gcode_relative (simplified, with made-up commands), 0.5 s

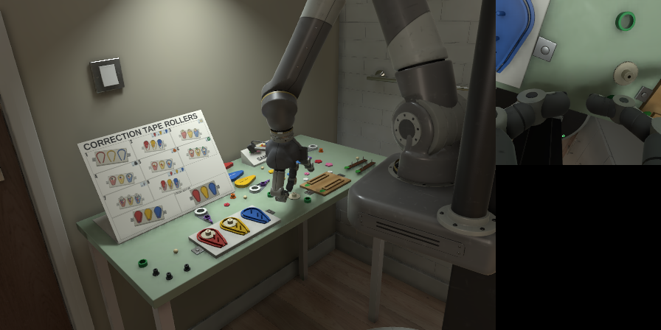R 418 7 54, 4 -13 -99, 26 -96 14, 16, tips 0 -21 158, 30 125 157, 0 18 160, -30 125 157. Base. Camera -177 801 569, 63 -67 -39, -75 -66 -7

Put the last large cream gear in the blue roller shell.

G91 G1 X27.3 Y-66.4 Z-22.6
